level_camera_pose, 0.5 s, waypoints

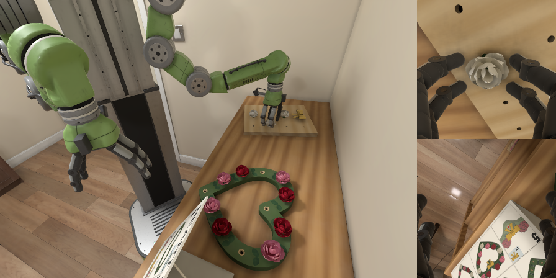R -243 303 308, 0 100 0, 98 0 18, 126, tips 18 -74 147, 18 74 147, -18 74 147, -18 -74 147. L 244 464 751, 0 100 0, 58 0 81, 48, tips 19 32 146, 18 -32 146, -18 -32 147, -18 32 147. Base. Camera 512, -5 58 81, 100 8 0
R439576327500600500598500518126t500500500i500500500m500500500r500500500 L561616438500600500558500581048t500500500i500500500m500500500r500500500 B500500500

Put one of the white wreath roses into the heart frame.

L561616438500600500558500581034t500493500i500506500m500508500r500493500
